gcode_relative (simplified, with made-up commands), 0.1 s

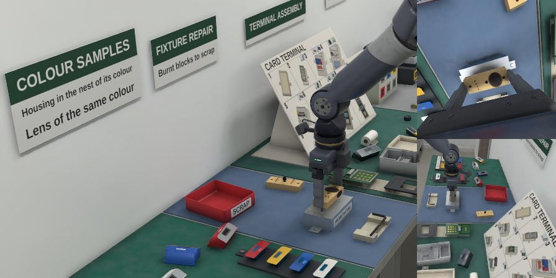R 475 -82 64, 3 0 -100, -19 -98 0, 89. Base. Camera 107 1318 792, 40 -84 -37, -91 -40 -7

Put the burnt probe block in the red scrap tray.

G91 G1 X0.0 Y0.0 Z5.8 A0.0 B0.0 C0.0 S79.0
